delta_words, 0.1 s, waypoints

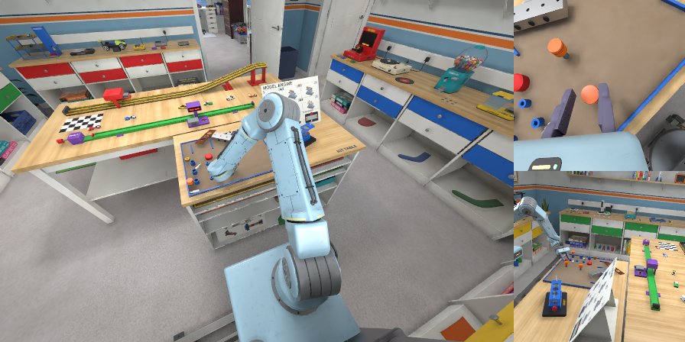R -105 628 604, 21 63 75, 96 0 -27, 36. Base. Camera 699, 0 75 66, 100 0 0

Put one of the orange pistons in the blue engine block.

R left 1 down 14 away 1 tipaway 0
